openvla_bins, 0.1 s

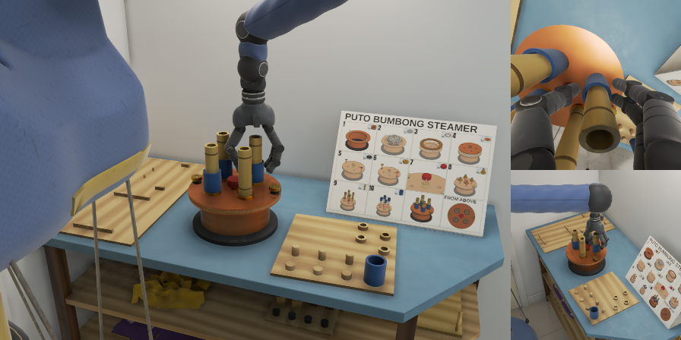R -1 -14 1354, 2 92 39, 99 -8 15, 55, tips 0 -39 176, 15 38 178, -15 38 178. Base. Camera 696, 0 -92 -40

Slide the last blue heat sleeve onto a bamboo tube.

128 117 123 128 128 128 92 128 128 128 128 128 128 128 128 128 128 128 128
